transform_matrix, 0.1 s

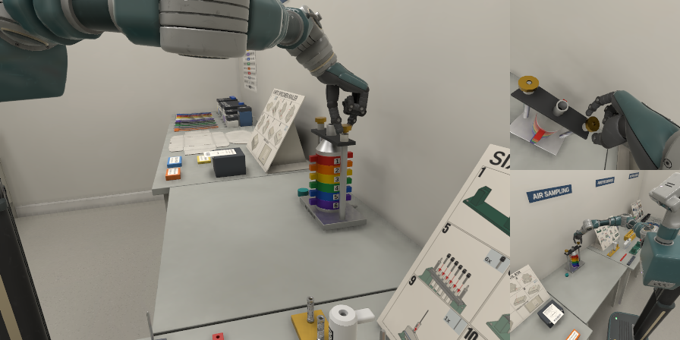R 577 -371 243, 0 0 -100, 89 -45 0, 11, tips 0 29 124, 32 65 125, 6 45 69, -10 42 62, -21 41 56. Base. Camera -11 -833 388, 56 77 -31, 80 -60 -5
matrix: 0.447 0.894 0.003 0.577 0.894 -0.447 0.000 -0.371 0.002 0.002 -1.000 0.243; gripper: 0.011; thumb: 0.000 0.029 0.124; index: 0.032 0.065 0.125; middle: 0.006 0.045 0.069; ring: -0.010 0.042 0.062; little: -0.021 0.041 0.056
base: 0.000 0.000 0.000

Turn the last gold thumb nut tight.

matrix: 0.449 0.893 0.005 0.577 0.893 -0.449 0.000 -0.371 0.002 0.004 -1.000 0.243; gripper: 0.000; thumb: 0.009 0.044 0.122; index: 0.026 0.051 0.121; ring: -0.010 0.042 0.063
